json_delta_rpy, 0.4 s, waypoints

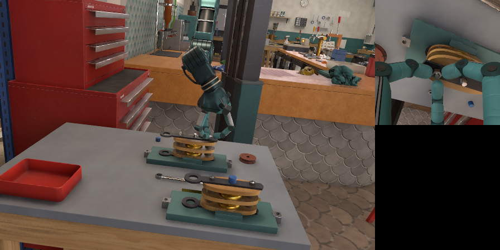R 203 477 940, 0 0 -100, 87 -49 0, 17, tips 0 -17 136, 14 8 135, -15 9 136. Base. Camera 544 1287 1277, -29 -90 -33, -96 28 10

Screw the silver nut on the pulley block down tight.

{"arm": {"position": {"x": 1.0, "y": 1.7, "z": 0.6}, "rotation": {"roll": 0.1, "pitch": -0.2, "yaw": 48.4}, "thumb": {"thumb_x": 0.0, "thumb_y": 0.0, "thumb_z": 1.0}, "index": {"index_x": 1.5, "index_y": 0.7, "index_z": 1.0}, "middle": {"middle_x": 0.4, "middle_y": 0.0, "middle_z": -0.1}}}
